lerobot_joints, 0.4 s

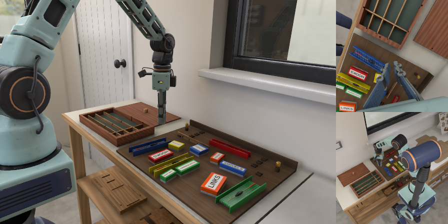R joints -19 31 -10 103 7 47 53, 509 97 93, 0 0 -100, 73 69 0, 14. Torso joints 343. Base. Camera -46 -588 433, 61 72 -34, 76 -65 1
{"j1.pos": -19.0, "j2.pos": 30.9, "j3.pos": -9.6, "j4.pos": 103.2, "j5.pos": 6.8, "j6.pos": 46.6, "j7.pos": 52.6, "grip.pos": 10, "t1.pos": 343.5, "forward.pos": 0.0, "left.pos": 0.0, "turn_left.pos": 0.0}

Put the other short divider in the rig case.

{"j1.pos": -17.9, "j2.pos": 33.4, "j3.pos": -14.1, "j4.pos": 99.4, "j5.pos": 10.0, "j6.pos": 48.4, "j7.pos": 63.3, "grip.pos": 10, "t1.pos": 343.5, "forward.pos": 0.1, "left.pos": 0.0, "turn_left.pos": 0.0}
